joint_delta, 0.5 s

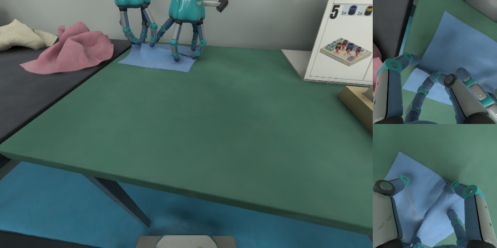R joints 86 5 -63 35 76 -84 -106, 581 4 794, 2 6 -100, -87 50 1, 78, tips 0 -52 123, 28 0 122, 0 40 123, -98 0 107. L joints 86 24 -73 45 -91 84 7, 611 127 815, 0 -4 -100, 86 -52 1, 0, tips 0 -2 120, 40 0 123, 0 -10 119, -35 0 123. Torso joints 351. Base. Head 0 46. Camera 159 0 942, 69 0 -72, 0 -100 0

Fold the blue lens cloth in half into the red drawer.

R481525500580492493592501t500500500i502500501m500501500r500500499 Lt500483485i500500500m500522484r500500500 B500500500 E500500
